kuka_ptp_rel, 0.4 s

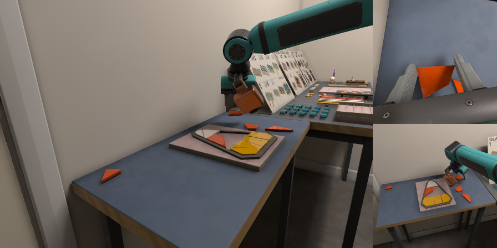R joints -26 8 95 -23 73 -98, 719 229 56, 25 -30 -92, -77 -64 0, 58. Camera 229 828 229, 77 -57 -29, -61 -79 -4

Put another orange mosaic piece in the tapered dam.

PTP_REL {A1 -8.20, A2 -1.79, A3 2.23, A4 -0.12, A5 2.13, A6 6.41}
GRIP(48.5)
